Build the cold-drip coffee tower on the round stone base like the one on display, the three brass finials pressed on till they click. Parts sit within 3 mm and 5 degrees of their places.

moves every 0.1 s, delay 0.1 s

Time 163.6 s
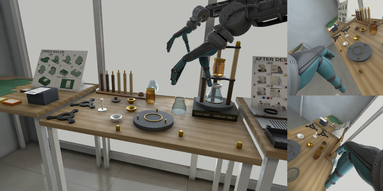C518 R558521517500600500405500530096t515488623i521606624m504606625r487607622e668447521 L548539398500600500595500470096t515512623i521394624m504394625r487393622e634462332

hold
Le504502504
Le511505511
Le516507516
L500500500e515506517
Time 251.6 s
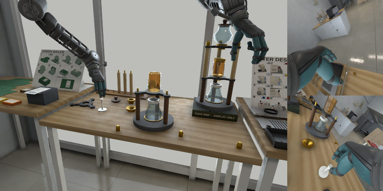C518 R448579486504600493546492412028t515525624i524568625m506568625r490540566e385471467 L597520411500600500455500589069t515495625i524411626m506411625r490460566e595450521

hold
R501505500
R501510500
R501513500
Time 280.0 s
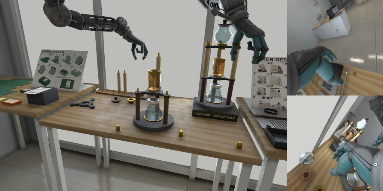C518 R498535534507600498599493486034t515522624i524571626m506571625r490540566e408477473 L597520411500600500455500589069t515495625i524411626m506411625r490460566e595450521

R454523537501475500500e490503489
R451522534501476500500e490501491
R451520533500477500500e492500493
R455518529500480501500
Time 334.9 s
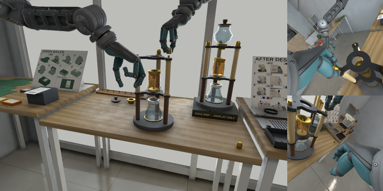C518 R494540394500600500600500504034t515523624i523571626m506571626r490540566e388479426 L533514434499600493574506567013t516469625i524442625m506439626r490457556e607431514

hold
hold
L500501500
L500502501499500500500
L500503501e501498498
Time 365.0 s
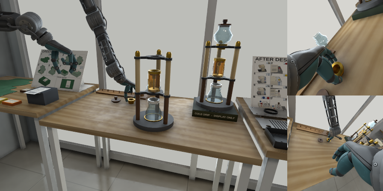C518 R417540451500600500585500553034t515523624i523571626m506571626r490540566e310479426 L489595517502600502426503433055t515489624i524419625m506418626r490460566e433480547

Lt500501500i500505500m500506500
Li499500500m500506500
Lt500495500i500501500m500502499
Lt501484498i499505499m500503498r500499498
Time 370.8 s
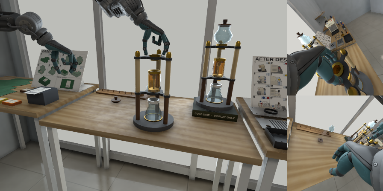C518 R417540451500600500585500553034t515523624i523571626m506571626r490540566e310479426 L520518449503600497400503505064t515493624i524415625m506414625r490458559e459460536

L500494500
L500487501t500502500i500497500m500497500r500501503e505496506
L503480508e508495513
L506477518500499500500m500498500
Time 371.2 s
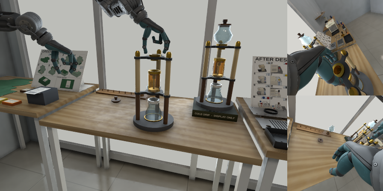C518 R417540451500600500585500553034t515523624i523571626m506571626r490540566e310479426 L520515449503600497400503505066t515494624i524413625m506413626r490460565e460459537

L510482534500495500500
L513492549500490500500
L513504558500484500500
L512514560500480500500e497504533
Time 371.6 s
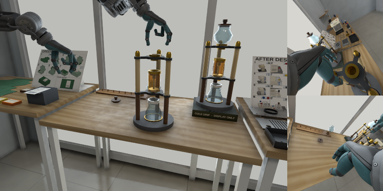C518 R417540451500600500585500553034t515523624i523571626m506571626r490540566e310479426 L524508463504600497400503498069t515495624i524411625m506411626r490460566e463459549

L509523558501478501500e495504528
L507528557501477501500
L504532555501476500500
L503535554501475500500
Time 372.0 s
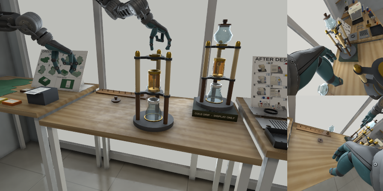C518 R417540451500600500585500553034t515523624i523571626m506571626r490540566e310478426 L528517488503600499406503467069t515495624i524411625m506411626r490460566e460462561

L501537552501475501500
L499538552501476501500
L497539551501476500500e491506508
L497539550500476500500
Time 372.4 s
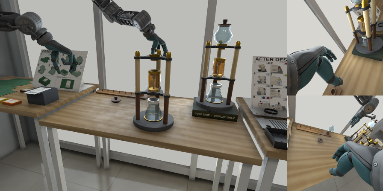C518 R417540451500600500585500553034t515523624i523571626m506571626r490540566e310478426 L529532511503600501424503435069t515495624i524411625m506411626r490460566e455466566

L496539550500477500500
L495540550501478501500
L493540550501479501500
L494538548500481500500
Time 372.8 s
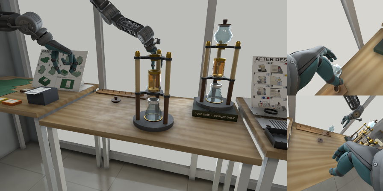C518 R417540451500600500585500553034t515523624i523571626m506571626r490540566e310478426 L527549533501600502451503413069t515495624i524411625m506411626r490460566e452468568

L494535545500487500500
L494530538500494500500
L495522528500498500500
L497515519
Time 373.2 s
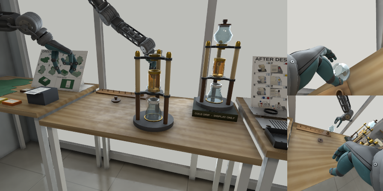C518 R417540451500600500585500553034t515523624i523571626m506571626r490540566e310478426 L525565552501600502469502405069t515495624i524411625m506411626r490460566e450470567

L499508509
hold
hold
hold
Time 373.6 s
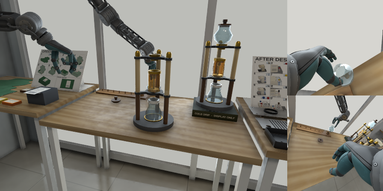C518 R417540451500600500585500553034t515523624i523571626m506571626r490540566e310478426 L524569557501600502470502405069t515495624i524411625m506411626r490460566e449470568

hold
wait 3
L500506499
L500513500t500495500i500506500m500505500
L500516500
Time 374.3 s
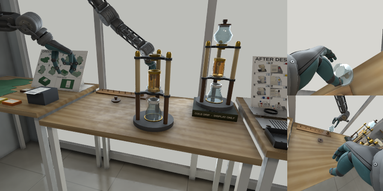C518 R417540451500600500585500553034t515523624i523571626m506571626r490540566e310478426 L524570557501600502470502405069t515495624i524411625m506411626r490460566e449470567

L500514500t500495500i500506500m500505500
L500511500t500496500i500505500m500505500
L500507500t500496500i500505500m500505500
L500503501t500496500i500505500m500505500
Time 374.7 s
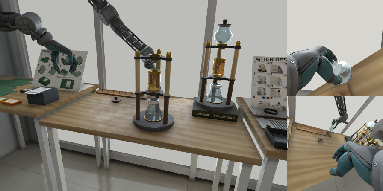C518 R417540451500600500585500553034t515523624i523571626m506571626r490540566e310478426 L524576557500600502470502405056t515489624i524419625m506418626r490460566e451470559

L500501500t500496500i500505500m500505500
Lt500499500i499500500m500501500
Lt501489499i499504500m500505499r500500499
Lt502477497i499509499m500509498r500500497
L500499500t502470494i499514498m500514496
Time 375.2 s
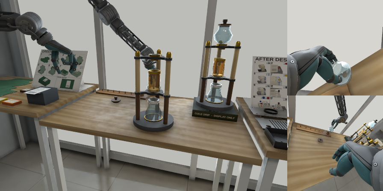C518 R417540451500600500585500553034t515523624i523571626m506571626r490540566e310478426 L524576557501600502470502405051t515487624i524422625m506421626r490460565e451470557

L500494500t502472494r500500497
L500488501t501471493i498517497m500517495r500500497
L500484501
L500481499r500500497
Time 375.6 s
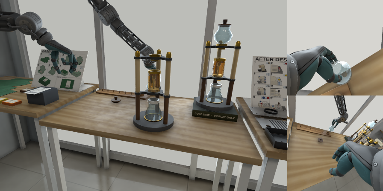C518 R417540451500600500585500553034t515523624i523571626m506571626r490540566e310478426 L524574557501600502470502405048t515485624i524422625m506421625r490460561e450470561

L501476494500502500500e499497524
L503471488500505500500t503470493i498515497m500515496r500499497
L506464478500508500500
L508459467500509500500
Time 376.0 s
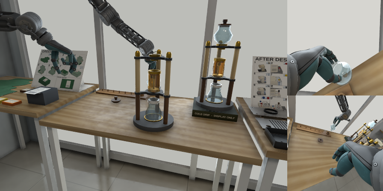C518 R417540451500600500585500553034t515523624i523571626m506571626r490540566e310478426 L525564555501600503466503406048t514485624i525423625m506422625r490459558e449470571

L511457460500510500500r500499499
L513457457500511500500
L515457456500512500500
L515459456500513500500r499499499
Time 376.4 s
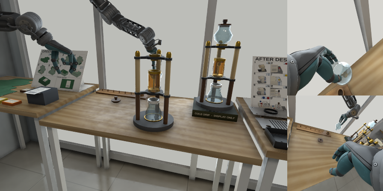C518 R417540451500600500585500553034t515523624i523571626m506571626r490540566e310478426 L529546539502600502453503412048t514485624i525423625m506422625r490458556e452467573

L515459456500513500500e517489484
L515459455500512500500e517488481
L516459454500512500500e516488478
L515461454500513500500
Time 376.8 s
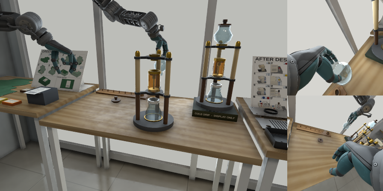C518 R417540451500600500585500553034t515523624i523571626m506571626r490540566e310478426 L535528519502600502437503422048t514485624i525423625m506422625r489457556e458463566

L514460455500513500500
L513460454500513500500
L511460453500512500500
L507460453500512500500
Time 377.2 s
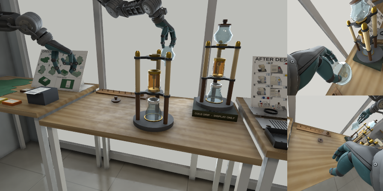C518 R417540451500600500585500553034t515523624i523571626m506571626r490540566e310478426 L541511500502600502423503436048t514485624i525423625m506422625r489457556e464458555

L502461452500511500500
L496463451500510500500
L487466450499508500500e505485470
L480470450499506500500e501487469
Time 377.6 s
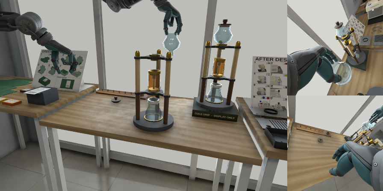C518 R417540451500600500585500553034t515523624i523571626m506571626r490540566e310478426 L541495479503600502414503449048t514485624i525423625m506422625r489457556e467451541

L471478452500503500500e496491467
L465487454e492494467
L465499461t504470493i497516497
L469508470
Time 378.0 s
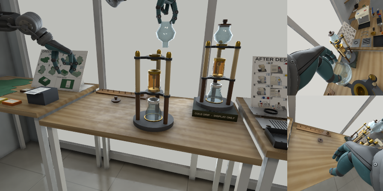C518 R417540451500600500585500553034t515523624i523571626m506571626r490540566e310479426 L530485458503600501411503454048t514485624i525423625m506422625r489457556e466447528

L479514482
L489515491
L497510497
hold
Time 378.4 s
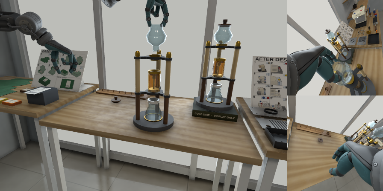C518 R417540451500600500585500553034t515523624i523571626m506571626r490540566e310479426 L520490449503600501411503454048t516485625i524423625m506422625r489457556e461449521

hold
hold
hold
L500500501500500501500
L499501502
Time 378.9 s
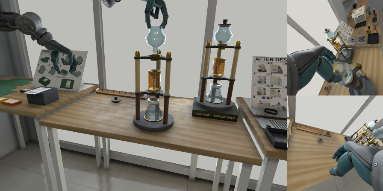C518 R417540451500600500585500553034t515523624i523571626m506571626r490540566e310479426 L520491449502600501411503454048t516485625i524423625m506422625r489457556e461449521

L499502502
hold
hold
L501500499
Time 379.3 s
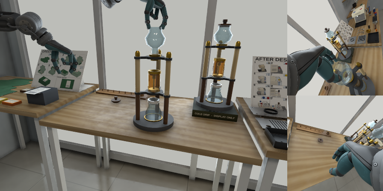C518 R417540451500600500585500553034t515523624i523571626m506571626r490540566e310479426 L520491450502600501411502454048t516485625i524423625m506422625r489457556e461449522

hold
hold
L500500500499500500500
L500501500t501470493
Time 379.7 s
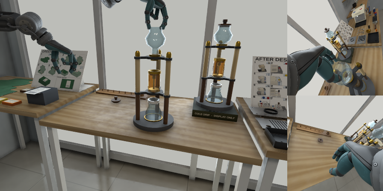C518 R417540451500600500585500553034t515523624i523571626m506571626r490540566e310479426 L520491449502600501411502454048t516485625i524423625m506422625r489457556e461449521

L500503500
L500504500
L500504500
L500503500
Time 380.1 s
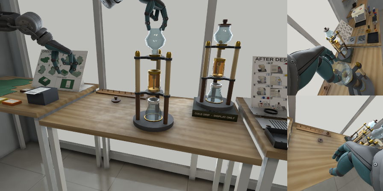C518 R417540451500600500585500553034t515523624i523571626m506571626r490540566e310479426 L520493449502600500411502454048t515485624i524423625m506422625r489457556e461450522

hold
hold
L500500500
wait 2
L500502499
L500505499
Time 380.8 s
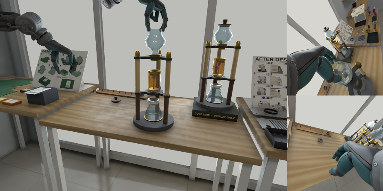C518 R417540451500600500585500553034t515523624i523571626m506571626r490540566e310479426 L520494449502600500411502454048t515485624i524423625m506422625r489457556e460450522

L500508500
L500509500
L500507500
L500504500t502477496i498512498m501511498
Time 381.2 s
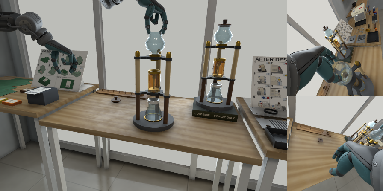C518 R417540451500600500585500553034t515523624i523571626m506571626r490540566e310479426 L520497449502600501411502454048t515485624i524423625m506422625r489457556e460451521

Lt500492499i499504499m500504499
Lt500501500i500499500m500499500
Lt500503500i500497500m500497500
Lt500505500i500495500m500495500
Lt500510500i499489500m500489500r500502504
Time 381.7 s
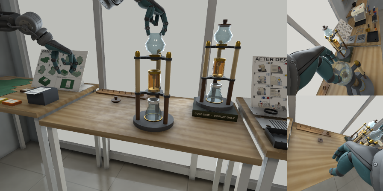C518 R417540451500600500585500553034t515523624i523571626m506571626r490540566e310479426 L520497449502600500411502454052t515488625i524421625m506420625r489457556e460451521

Lt500507500i499492500m500493500r500501505
Lt500503500i500496500r500500506
L500499499m501500500r501501506
L500493500t500499500
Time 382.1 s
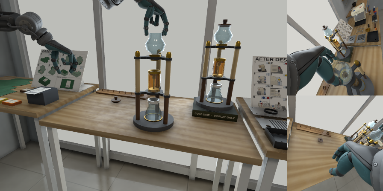C518 R417540451500600500585500553034t515523624i523571626m506571626r490540566e310479426 L520498449502600500411502454069t515496625i524412625m506412625r489458560e460451521

L500486500t500494500i500506500m500506500r500501504
L499483504t501489500i500512500m500512500
L497485510500499500500t500489500i500512500m500512500r500500501
L493496525500498500500t500490500i500511500m500511500
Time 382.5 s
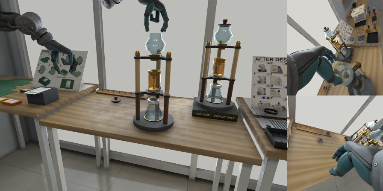C518 R417540451500600500585500553034t515523624i523571626m506571626r490540566e310479426 L520493450502600500411502454057t515490625i524418625m506418626r490460566e460450522

L489508538500498500500t500492500i500505500m500505500e503518539
L487523548501497500500t500497500i500503500m500503500e499522548
L486534550501497500500t500497500
L486543547500497500500t500496499i499504499m500504499r500500499
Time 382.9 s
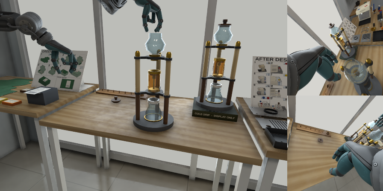C518 R417540451500600500585500553034t515523624i523571626m506571626r490540566e310478426 L516495464502600501413502451037t515480625i524428625m506428625r490460566e461457537

L486547543500496500500t500499500i500501500m500501500r500501500
L485551538501496500500r500500501
L484553534501496500500t500501500r500500501e484514529
L482554532500496500500m500499500e484513525
